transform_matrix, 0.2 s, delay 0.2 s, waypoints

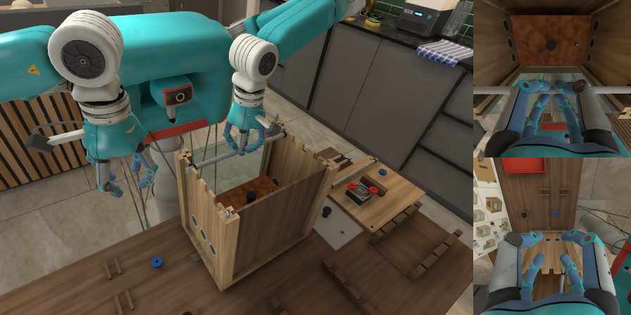R 421 -196 317, 0 -1 -100, -73 69 -1, 43, tips 0 -28 123, 28 0 123, 0 28 123, -28 0 123. L 380 69 254, 0 -1 -100, 73 -68 0, 14, tips 0 13 122, 13 0 121, 0 -14 122, -13 0 121. Base. Camera 769 -221 650, -61 43 -66, 52 85 7
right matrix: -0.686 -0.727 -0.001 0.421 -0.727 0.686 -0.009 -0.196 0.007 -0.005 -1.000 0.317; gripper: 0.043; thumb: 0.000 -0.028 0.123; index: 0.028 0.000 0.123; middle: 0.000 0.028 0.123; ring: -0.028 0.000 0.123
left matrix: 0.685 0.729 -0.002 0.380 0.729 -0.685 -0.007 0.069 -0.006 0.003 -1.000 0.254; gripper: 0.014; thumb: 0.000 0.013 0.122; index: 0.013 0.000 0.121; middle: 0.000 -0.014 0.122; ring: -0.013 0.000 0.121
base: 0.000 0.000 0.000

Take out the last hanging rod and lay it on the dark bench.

right gripper: 0.042; index: 0.027 0.000 0.123; middle: 0.000 0.027 0.123
left matrix: 0.686 0.727 -0.001 0.379 0.727 -0.686 -0.006 0.069 -0.005 0.003 -1.000 0.273; gripper: 0.000; thumb: 0.000 0.004 0.117; index: 0.002 0.000 0.116; middle: 0.000 0.002 0.114; ring: -0.003 0.000 0.116
base: 0.001 0.000 0.001
